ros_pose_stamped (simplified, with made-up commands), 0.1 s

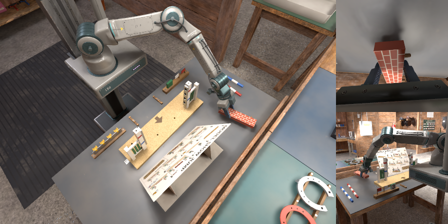R 713 334 812, 52 5 -85, -20 98 -6, 49. Base. Camera 813 -242 1686, -36 34 -87, 73 69 -3
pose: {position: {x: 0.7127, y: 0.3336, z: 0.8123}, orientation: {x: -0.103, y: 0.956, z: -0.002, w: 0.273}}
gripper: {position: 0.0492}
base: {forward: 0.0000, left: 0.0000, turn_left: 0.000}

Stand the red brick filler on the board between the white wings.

pose: {position: {x: 0.7167, y: 0.3325, z: 0.8372}, orientation: {x: -0.160, y: 0.939, z: -0.036, w: 0.304}}
gripper: {position: 0.0393}
base: {forward: 0.0001, left: 0.0000, turn_left: 0.000}
